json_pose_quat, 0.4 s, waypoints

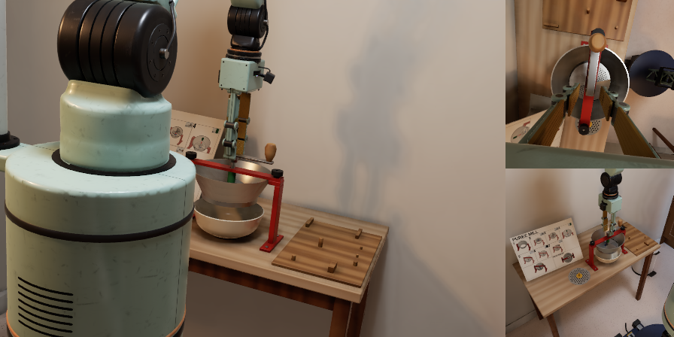R 656 35 241, 0 0 -100, -100 0 0, 50. Camera -732 -500 623, 91 31 -28, 35 -93 11
{"arm": {"position": [0.656, 0.035, 0.241], "rotation": [0.001, 0.709, -0.705, -0.001], "gripper": 0.050}}

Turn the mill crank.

{"arm": {"position": [0.655, 0.035, 0.334], "rotation": [0.001, 0.710, -0.705, -0.002]}}
